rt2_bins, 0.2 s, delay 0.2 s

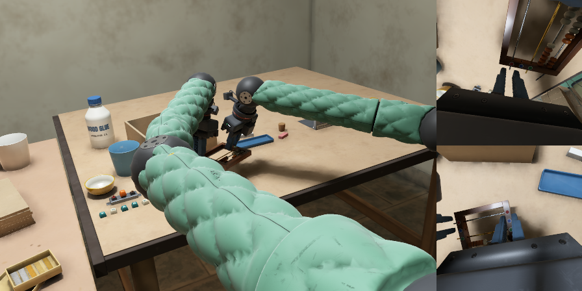R 1075 -65 77, 40 17 -90, 39 -92 0, 12. L 1041 63 82, -7 18 -98, -92 -39 0, 15. Camera 19 431 597, 84 -36 -41, -42 -90 -8

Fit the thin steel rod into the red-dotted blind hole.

0 132 128 115 128 128 138 255 115 138 135 128 128 128 221
